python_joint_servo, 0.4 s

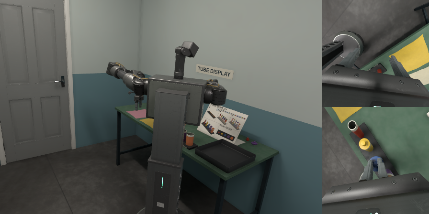R joints 90 -3 -110 115 -70 -32 -4, 427 34 958, 35 20 -91, 50 -87 0, 14. L joints 110 59 -119 120 -75 4 59, 431 401 1031, 0 0 -100, 100 1 0, 88. Torso joints 827. Base. Camera -1347 -240 1636, 93 23 -30, 26 -96 7
right.servo_j([1.567, -0.049, -1.915, 2.011, -1.228, -0.566, -0.070])
right.gripper.move(0.014)
left.servo_j([1.928, 1.032, -2.074, 2.087, -1.312, 0.063, 1.023])
left.gripper.move(0.088)
torso.move(0.827)
base.move(0.000, 0.000, 0.000)

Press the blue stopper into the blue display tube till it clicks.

right.servo_j([1.550, -0.047, -1.924, 1.999, -1.217, -0.581, -0.086])
right.gripper.move(0.008)
